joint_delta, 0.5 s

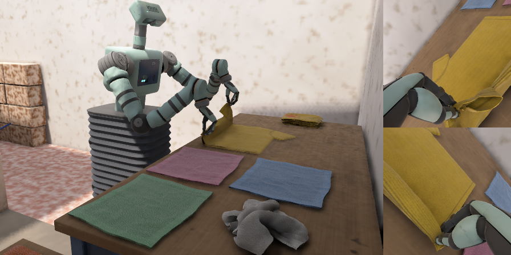R joints 40 14 -12 105 74 -146 86, 500 -151 857, -30 0 -95, 95 -1 -30, 0, tips 13 32 105, 19 43 106, 3 43 106. L joints 47 29 -18 115 87 -144 94, 505 157 937, -13 1 -99, -99 8 13, 0, tips 12 -31 105, 18 -41 105, 3 -40 105. Torso joints 220. Base. Camera 1011 -1364 1214, -42 87 -25, 90 43 1

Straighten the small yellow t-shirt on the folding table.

R528493510443535473512500t506542472i496471483m502486491 L529474505384412593389501t507459473i496527484m502514491 B500500500
